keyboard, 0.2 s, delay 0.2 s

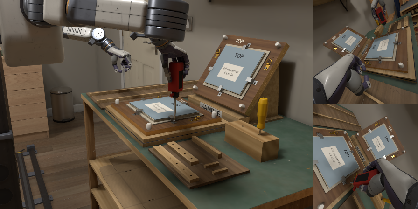R 61 270 1178, 13 98 -12, 62 1 79, 35, tips 13 20 124, 22 70 125, 5 72 125, -11 72 121, -27 68 110. L -157 332 1540, 19 97 -17, -89 24 38, 5, tips 17 -33 106, 18 -61 108, 6 -43 74, -9 -40 65, -22 -39 59. Base. Camera 493, 0 30 95, 100 0 0

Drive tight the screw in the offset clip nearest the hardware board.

R> a4 f2 w2 i2 l1 x16
